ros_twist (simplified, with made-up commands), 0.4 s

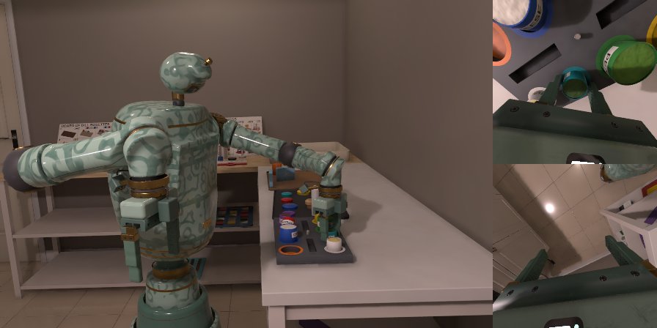R 341 -563 192, 1 0 -100, -1 100 0, 110. L 544 42 40, 0 1 -100, 42 91 1, 50. Base. Camera 751 -1143 490, -36 91 -19, 93 36 -4

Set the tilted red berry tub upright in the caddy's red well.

right_twist: {linear: {x: 0.000, y: 0.000, z: 0.000}, angular: {x: 0.00, y: 0.00, z: 0.00}}
right_gripper: {position: 0.110}
left_twist: {linear: {x: 0.001, y: 0.000, z: 0.033}, angular: {x: 0.00, y: 0.00, z: 0.00}}
left_gripper: {position: 0.050}
cmd_vel: {linear: {x: 0.000, y: 0.000}, angular: {z: 0.000}}
